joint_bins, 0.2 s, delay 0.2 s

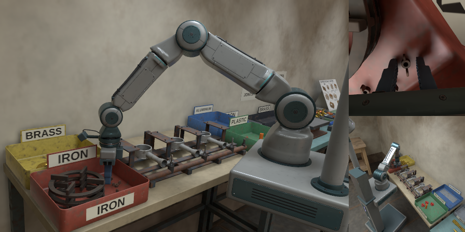R joints -12 58 21 90 -30 38 12, 569 249 -14, 1 -1 -100, 58 -81 1, 28. Torso joints 574. Base. Camera -30 960 470, 44 -86 -26, -87 -48 9

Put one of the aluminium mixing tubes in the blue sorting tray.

129 123 130 130 130 132 127 65 128 128 128 128
